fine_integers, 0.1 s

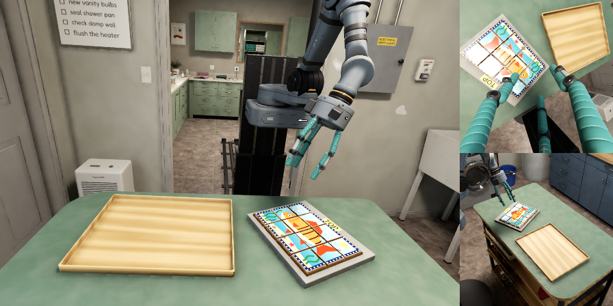R 485 3 188, 17 -43 -89, 34 -82 46, 76. Base. Camera 1117 -240 475, -93 6 -37, 4 100 6
48452,282,18805,26174,5177,1229,7593,0,0,0

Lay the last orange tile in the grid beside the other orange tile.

done
